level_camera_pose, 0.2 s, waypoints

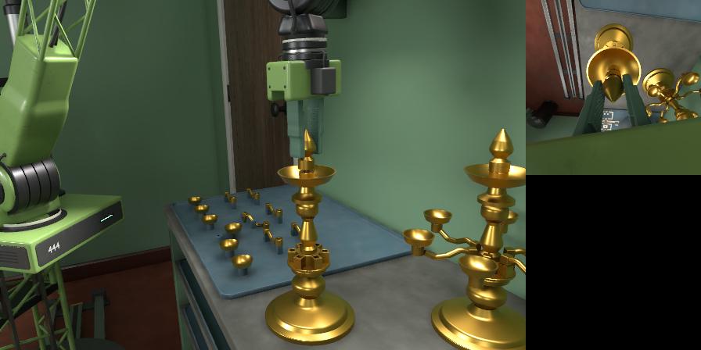R 60 132 603, 0 100 -1, 75 1 66, 28. Base. Camera 1170, -1 25 97, 100 5 0
R515533401500600499575501566028 B500500500

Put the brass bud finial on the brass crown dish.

R515533401499600500588501548015
